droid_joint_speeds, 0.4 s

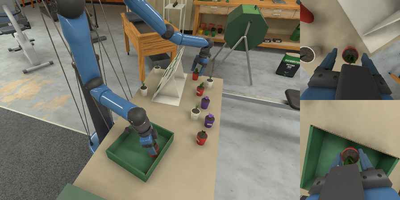R joints 23 -4 100 12 -84 -41, 455 -312 868, 26 9 -96, 31 -95 -1, 52. L joints 28 39 39 5 -94 -160, 545 442 869, -19 -22 -96, -74 67 0, 78. Torso joints 781. Base. Camera 621 -751 1573, -28 70 -65, 94 35 -3

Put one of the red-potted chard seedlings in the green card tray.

[-0.01, 0.01, -0.06, -0.01, 0.05, 0.01, 0.29, 0.00, 0.06, -0.20, 0.00, 0.12, -0.01, 0.46, 0.000, 0.000, 0.000, 0.000]
